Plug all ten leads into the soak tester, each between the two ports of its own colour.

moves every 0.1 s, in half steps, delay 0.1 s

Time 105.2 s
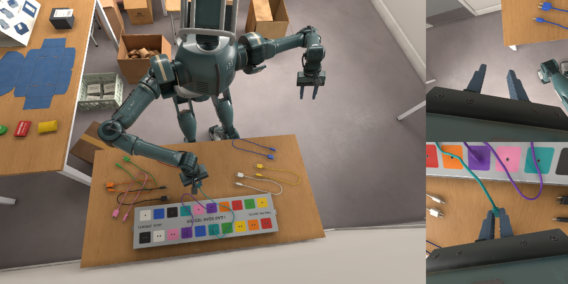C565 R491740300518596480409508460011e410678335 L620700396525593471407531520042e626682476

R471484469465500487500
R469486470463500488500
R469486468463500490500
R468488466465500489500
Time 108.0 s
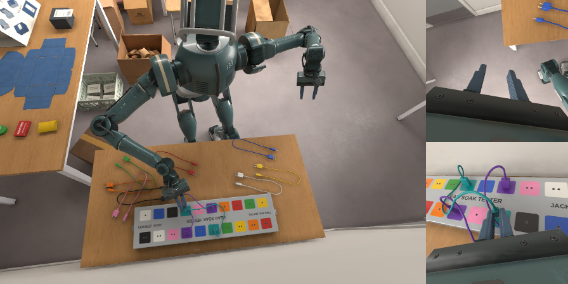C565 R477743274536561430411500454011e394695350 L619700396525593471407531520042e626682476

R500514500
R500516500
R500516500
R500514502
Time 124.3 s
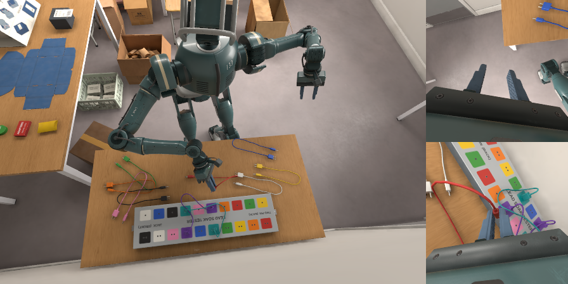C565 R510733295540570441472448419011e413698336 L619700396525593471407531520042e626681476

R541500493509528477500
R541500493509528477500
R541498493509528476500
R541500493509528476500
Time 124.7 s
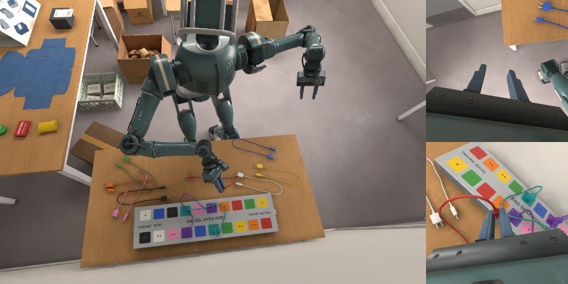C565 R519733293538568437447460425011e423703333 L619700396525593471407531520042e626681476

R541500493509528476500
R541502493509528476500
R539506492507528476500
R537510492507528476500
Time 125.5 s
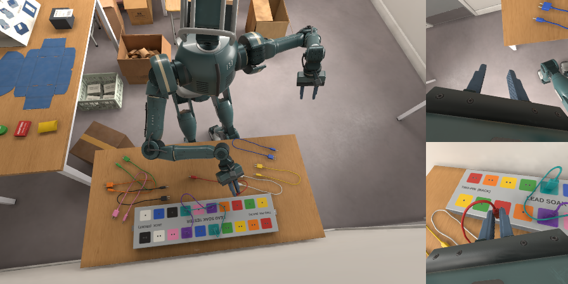C565 R535737289535563431413495451011e442714333 L620700396525593471407531520042e626681476

R503520495
R501512496
hold
R500502500
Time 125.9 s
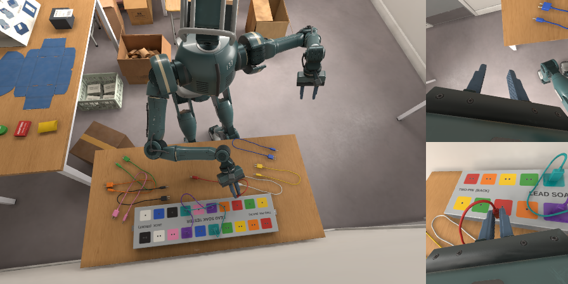C565 R536741288534563430410500456011e444717335 L620700396525593471407531520042e626681476

hold
hold
hold
hold
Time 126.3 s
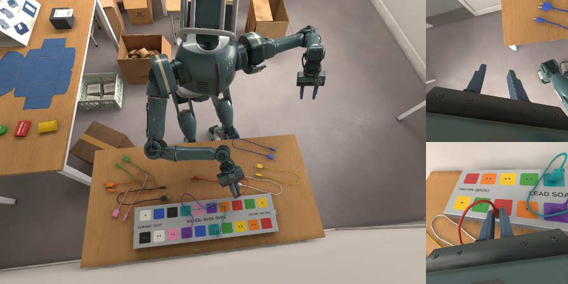C565 R536741288534563430410500456011e444717335 L619700396525593471407531520042e626681476

hold
R502500483
R503500469498498498500
R505502464
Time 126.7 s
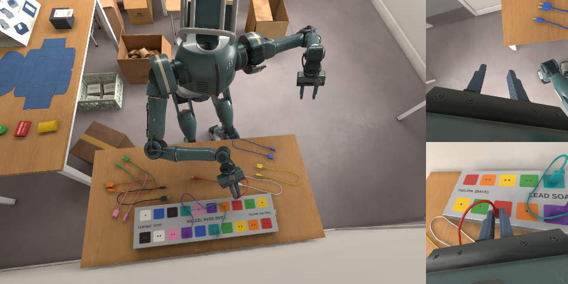C565 R536741287534563430410500456011e444717335 L619699396525593471407531520042e626681476

R503504469500500500500
R504506479
R501508487
R499510494
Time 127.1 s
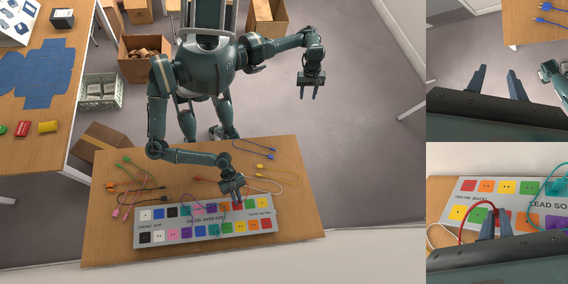C565 R537742280535562430411500455011e445716334 L620700396525593471407531520042e626681476

R500510500
R500510500
R500512500
R500518500e498498498
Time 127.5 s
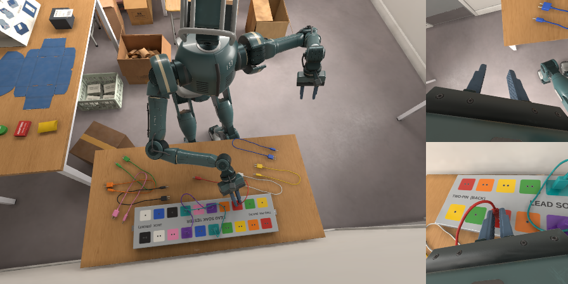C565 R537744280535562430411500455011e445717335 L619700396525593471407531520042e626681476

R500524502e498498498
R500520500
R500516500
hold
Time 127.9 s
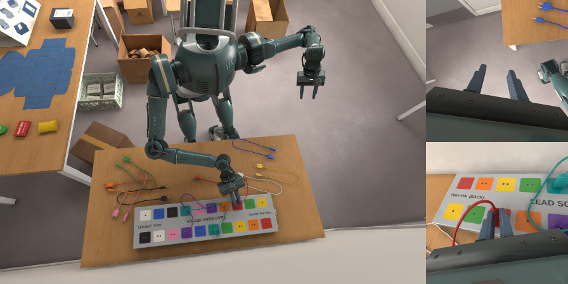C565 R537746280535561429411500455011e445717335 L619699396525592471407531520042e626681476

hold
R500526500e500496498
R502538500e499490494
R502542500e499494496
R500538500e502498498
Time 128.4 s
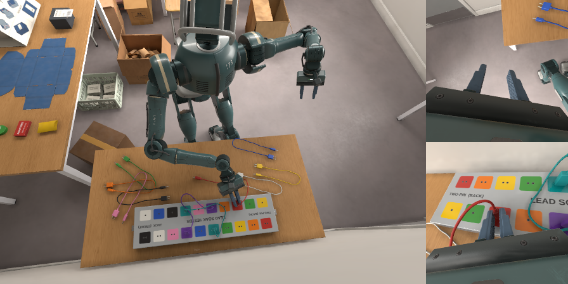C565 R537747280535560429411500455011e444715334 L619699396525592471407531520042e626682476

hold
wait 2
R502536500
R502524500
R502510500
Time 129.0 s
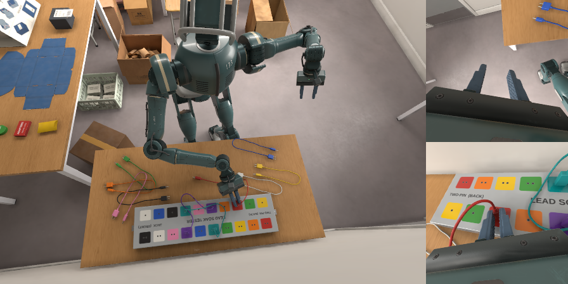C565 R537747280536559428410500455011e444714333 L619699396525592471407531520042e626682476

R502502500
R502498502
hold
hold
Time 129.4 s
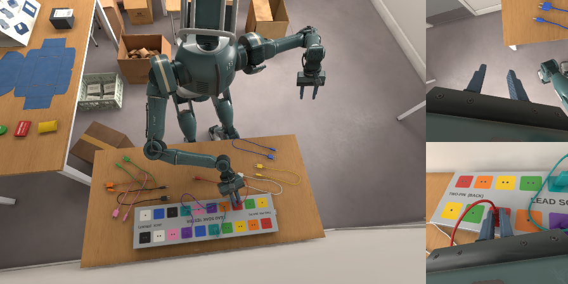C565 R537747280535562430411500455011e444713333 L620700396525593471407531520042e626682476

R502498502500498500514 L488504492499494504500
R500496502 L474508483500488508500
R496490509 L450514468501482512500
R489484517500500500521 L429520456499476516500
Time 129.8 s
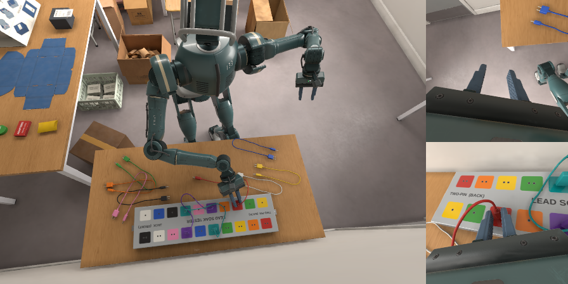C565 R537747280536562430411500455022e444713333 L617700394523593472405528515042e627680474

R481470535501500504500 L417522448500472518500
R474456551504498507500 L412522445502472518500
R465450555504496509500 L414522445502472518500e511456399
R456450554505496513500 L414524445502472518500e503458399
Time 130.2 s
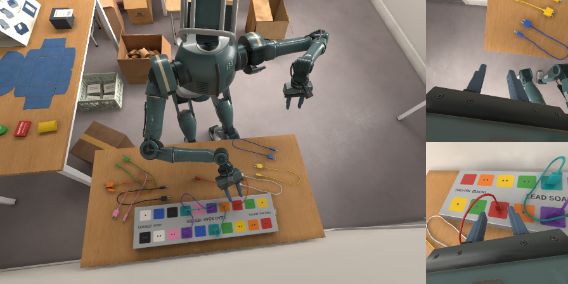C565 R534740287535563431411498454043e440711332 L600705383516596476401516497042e632672456

R447454548505496515500 L414522445501470516500
R437460542507496515500 L414524445501470516500
R428464534507494515500 L414524445503472516500
R420468527505494515500e438460505 L414522445503472516500
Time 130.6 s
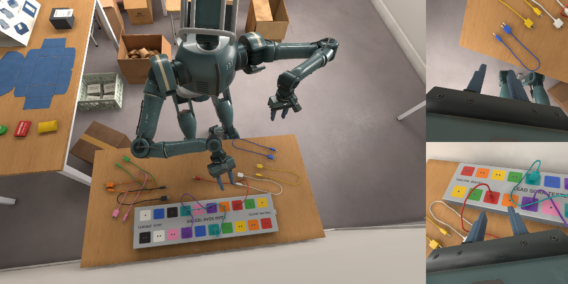C565 R522730298530569434413491451043e432705331 L581710371509598481403504476042e631664432

R417472524505494515500e433460510 L414522443503470516500
R419474522507494515500 L414522445503470516500e457486407
R419474522507494515500 L414522445505472515500
R419474522507494515500 L414522445505472515500
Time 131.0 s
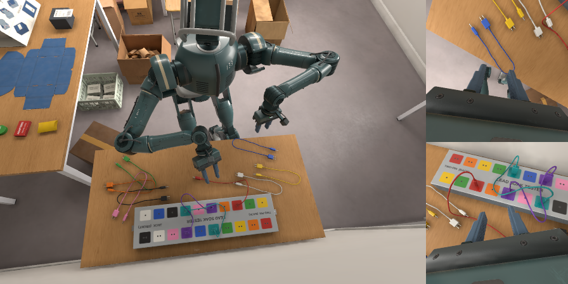C565 R505724304526575439417484446043e418698334 L562715359501599486411494455042e623661410

R417472522507494515500 L414524443505472515500
R419472524507494515500 L414524443505472513500
R419474524507492515500 L414522443507470513500
R419474522507492515500 L414522445507470513500
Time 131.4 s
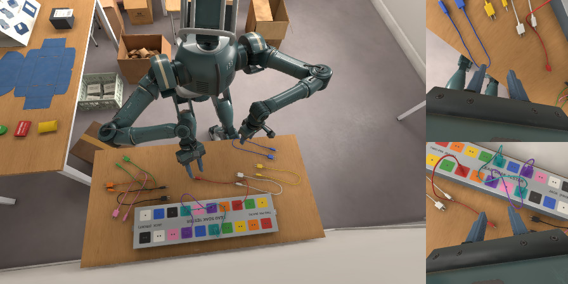C565 R488718309520580444422478441043e404691340 L543720347492599490423488437042e611663392

R419474522507494515500 L414522445507472513500
R419474524507494513500 L414522445509472512500
R419472524507492513500 L414522443509472512500
R419472524509492512500 L414522443509472512500
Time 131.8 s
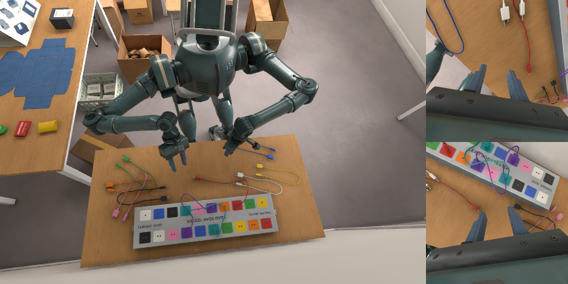C565 R470712314514585449428474436043e390684352 L524725335485599495440487421042e595667378

R421474523509494514500 L416524442509472512500
R419474524507494515500 L416530444511472512500
R419474522507492513500 L419536446511472512500
R421474523509492512500 L424542449511472512500
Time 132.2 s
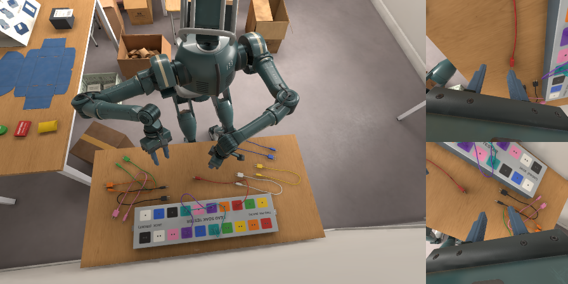C565 R452706319508589454435470430043e379678367 L505731322477597499460490409042e577674369

R429476521509492512500 L440552458512472510500
R440480517509492512500 L456556468512474510500
R455486512508494509500 L475546481510478508500
R473490508506496507500 L492530491507484505500
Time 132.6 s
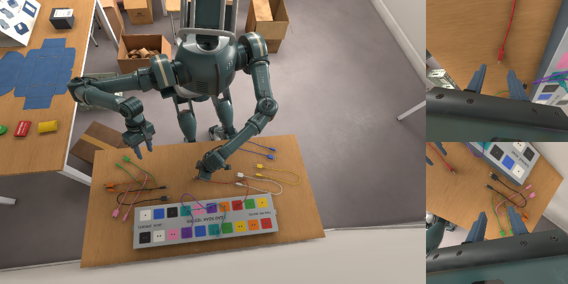C565 R437701323503592460442469425043e374674381 L491742314469595503480497402042e560683366

L501516496
R498500500 L502506500500498502500
hold
hold
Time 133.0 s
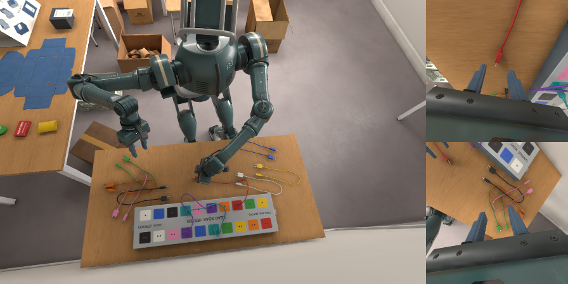C565 R433699324501593463444469423043e374674383 L490746313466594504487500401042e558686366

L502506500501502506490
L504512501503504512500
L507522503504506520500
L505526503507506525500
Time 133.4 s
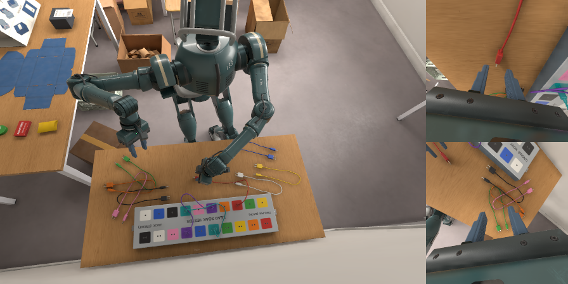C565 R433699324501593463444469423043e373674383 L490747313462592506486500401032e559688367

L505530503508508527500
L502528502505508525500
L502524502503506522500
L502518500501504516500
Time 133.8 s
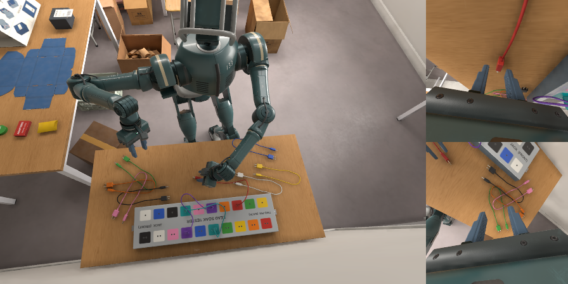C565 R433699324501593463444469423043e374674383 L491753313446583513480502402032e562697368

L500514500502502508500
L498508500
hold
hold
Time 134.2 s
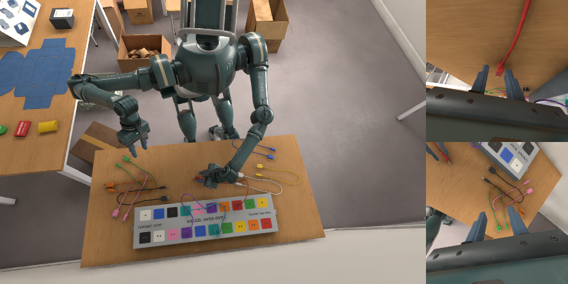C565 R433699324501593463444469423043e374674383 L491756313440579515478502402032e562701369

L500500500500500500468
hold
hold
hold
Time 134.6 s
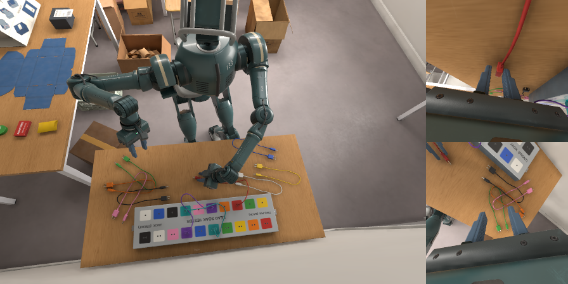C565 R433699324501593463444469423043e374674383 L491756313440579515478502402018e562701369

hold
hold
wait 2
L500492500
L502480500
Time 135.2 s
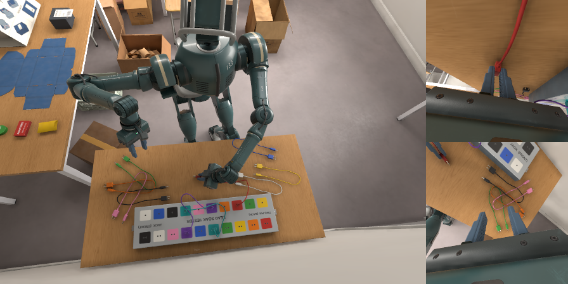C565 R433699324501593463444469423043e374674383 L491756313440579515478502402011e562701369

L506462501494504501500
L511452506486510503500
L523452509478518505500
L534456513475522505500
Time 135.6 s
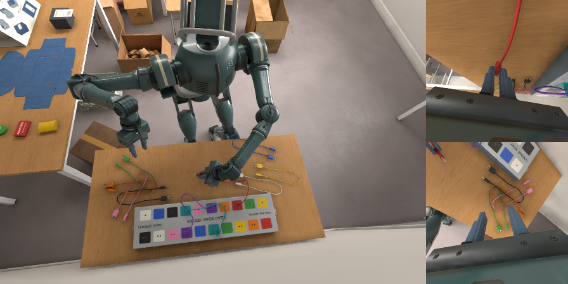C565 R433699324501593463444469423043e374674383 L493748314440579512473494404011e567697369

L542464515473522506500
L547472517470524504500
L549480520470524504500
L551484520472524504500
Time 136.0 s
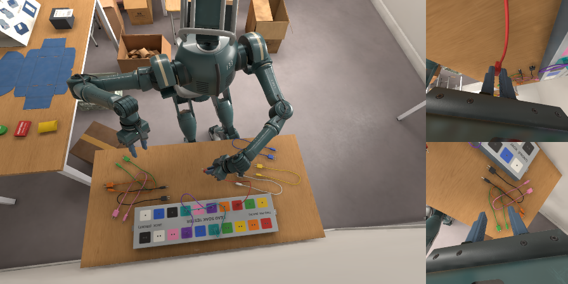C565 R433699324501593463444469423043e374674383 L502740317439579505458472414011e582695372

L553486519472524502500
L553488519470524502500
L552492522469522500500
L554492521471522500500
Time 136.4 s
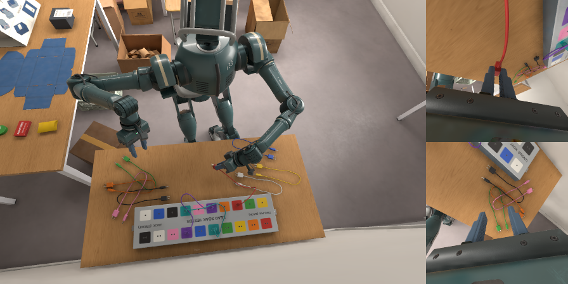C565 R433699324501593463444469423043e374674383 L514737322438578498444454431011e596695379

L553490519471524500500
L553492519469524500500
L551492520469522500500
L554490521471522498500
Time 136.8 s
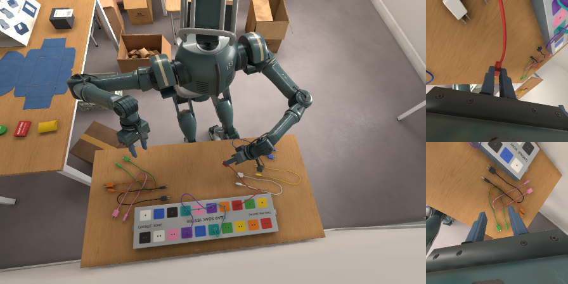C565 R433699324501593463444469423043e374674383 L526736326437577491434440454011e607696388

L554492521471522498500
L553492519471522498500
L553492519469522497500
L551492520469522497500
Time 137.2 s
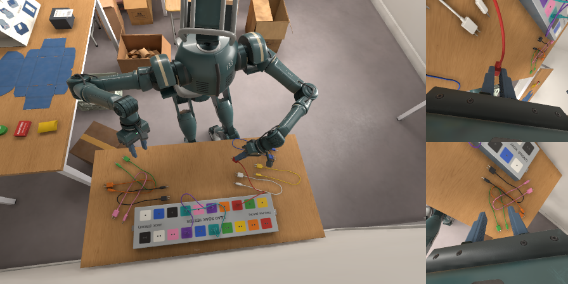C565 R433699324501593463444469423043e374674383 L538734331436575484428434480011e616696399

L551490520471522496500
L553490519470522494500
L553490519470522494500
L553492519470522494500
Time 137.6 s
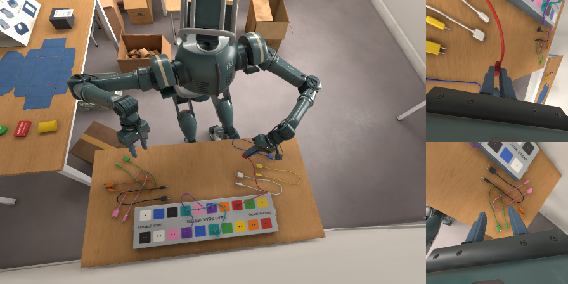C565 R433699324501593463444469423043e374674383 L549731335436573477424436508011e623697410

L553492519470522494500e522494553
L553490519468520493500e520492555
L552492522468520493500e518492555
L553492519470520492500
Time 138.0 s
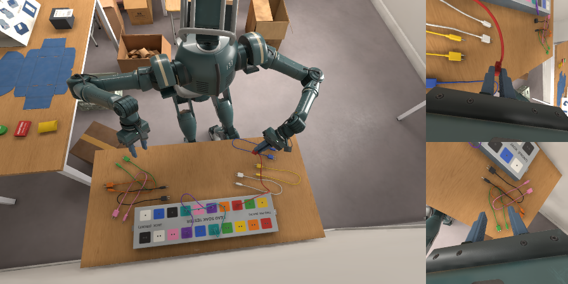C565 R433699324501593463444469423043e374673383 L561730339436570470424445534011e628696422

L553490519470520492500
L553492519469520490500
L553492519469520488500
L553492519469520488500
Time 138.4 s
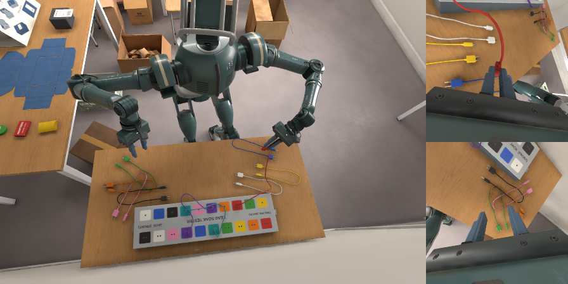C565 R433699324501593463444469423043e374674383 L573728344435567463427461556011e631694434

L554490521469520490500
L553490519469518490500
L548492516469518488500
L540494514469518488500
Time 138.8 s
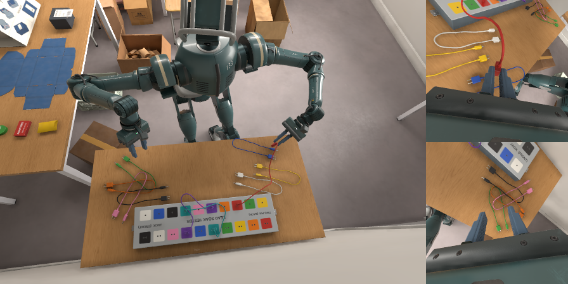C565 R433699324501593463444469423043e374674383 L584726348435563457434482573011e632692445

L527496511475514489500
L518496506482510492500
L509498502491506496500
hold
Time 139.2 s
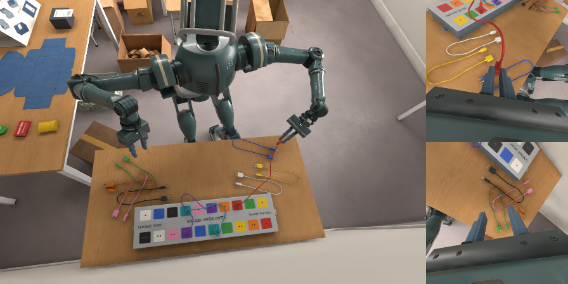C565 R433699324501593463444469423043e374674383 L590725350436560453441500581011e632691451

hold
hold
B500501497
B502503487
B505505472
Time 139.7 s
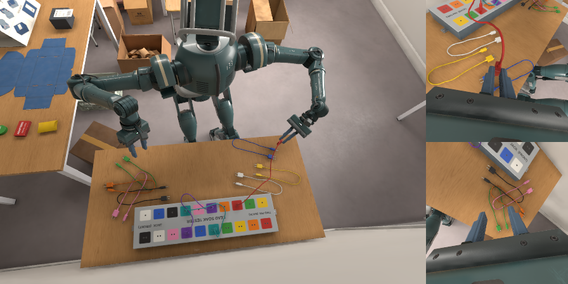C565 R433699324501593463444469423043e374674384 L590725350435560453441500581011e632691450

B509507457
B512510446
B513512437
B514512431
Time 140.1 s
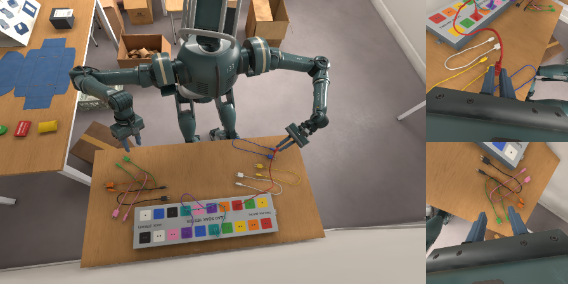C565 R424699330496593463435469430043e372674396 L583725337430560461451500587011e637691432

B515512428
B515512428
B514512432
L500500502498500500500 B513511439
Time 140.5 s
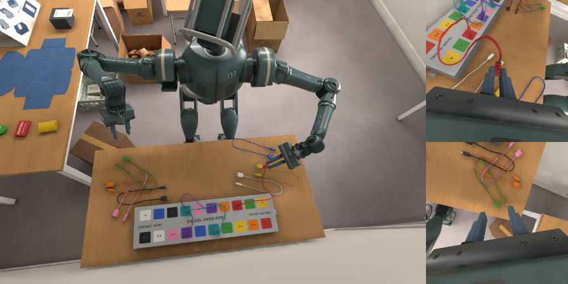C565 R411699344489593464422469446043e374674420 L567725317423560477471500596011e640691398

B511509448
B508507460
B505505473
B502502487
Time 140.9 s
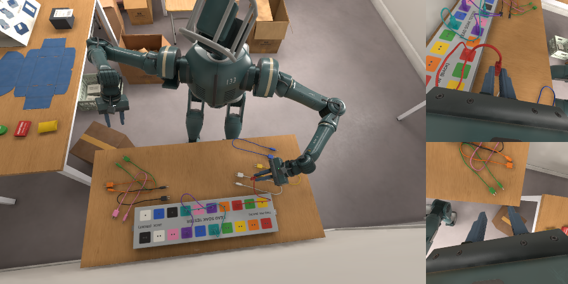C565 R403699356483593467414469459043e379674437 L553725304421560490487500599011e638691372

hold
hold
hold
hold
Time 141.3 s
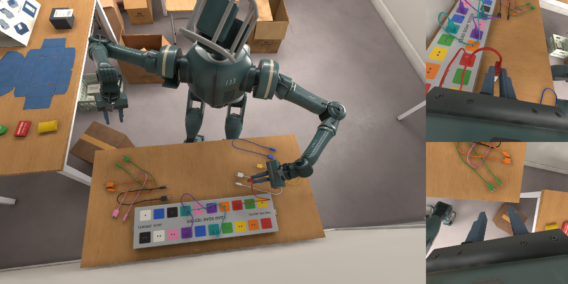C565 R402699358482593467413469461043e380674439 L551725302420560491489500599011e637691369

hold
L507500486
L518502470
L533502446
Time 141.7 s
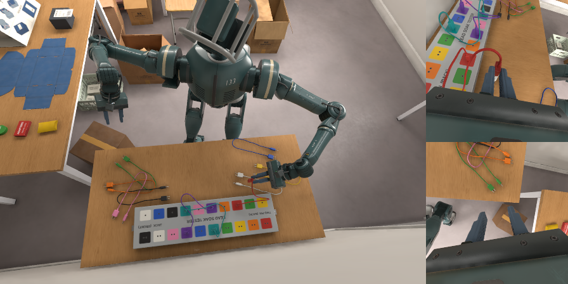C565 R402699358482593467413469461043e380674439 L551725301420560491489500599011e637691369

L545502425
L551504415
L549508416
L548516418
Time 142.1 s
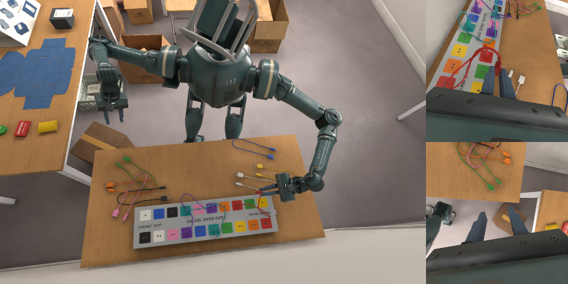C565 R402699358482593467413469461043e380674439 L559725289420560492489500599011e632695361

L543528425
L531544444
L517554464
L508546482
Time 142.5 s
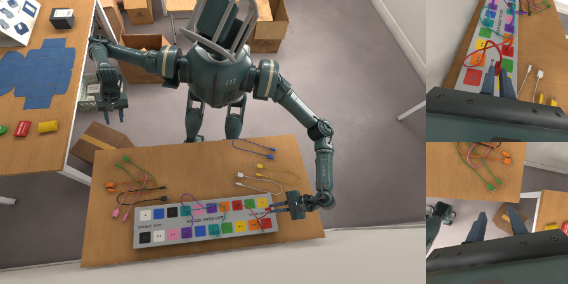C565 R402699358482593467413469461043e380674439 L569731271420559492490500599011e623698350

L502528491
L502512498
L500504500
hold
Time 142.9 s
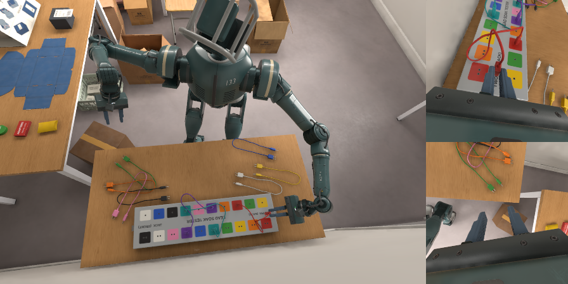C565 R402699358482593467413469461043e380674439 L570738269420560491489500599011e620701348

hold
hold
hold
hold
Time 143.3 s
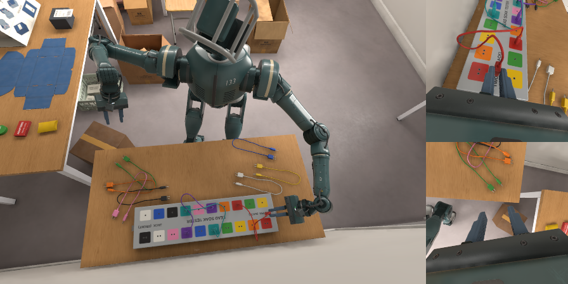C565 R402699358482593467413469461043e380674439 L570738269420560491489500599011e620701348

hold
L500500480500500502500
L502500461
L501502457498500502500
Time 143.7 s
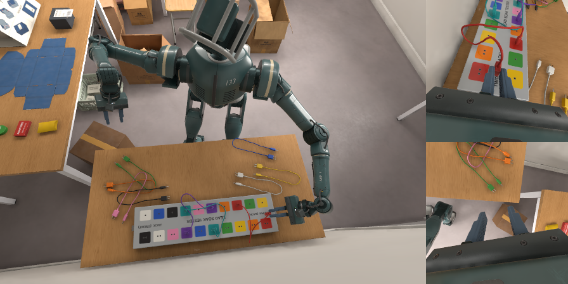C565 R402699358482593467413469461043e380674439 L571738267420559491489500599011e619701347

L500502463
L501504475
L501508487
L501510494
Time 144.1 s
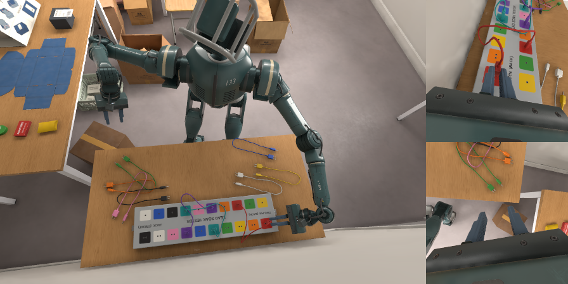C565 R402699358482593467413469461043e380674439 L571739260419558491489500599011e610700339

L500510498
L500512500
L500514500
L500516500
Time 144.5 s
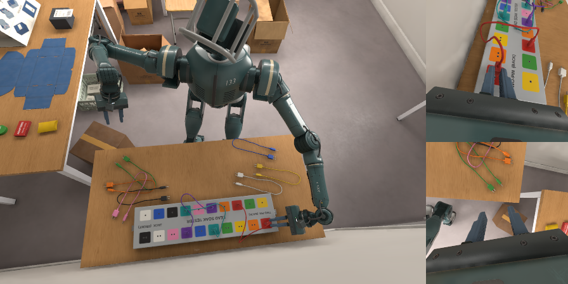C565 R402699358482593467413469461043e380674439 L571741259419558491489500599011e608701338

L500520500
L500522500
hold
hold
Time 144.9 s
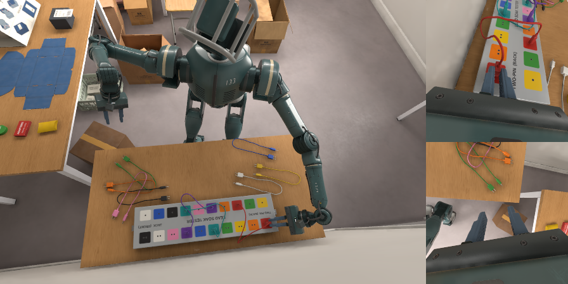C565 R402699358482593467413469461043e380674439 L571744259419558491489500599011e607702338

L500520498
L500530498
L500536498
L500536498
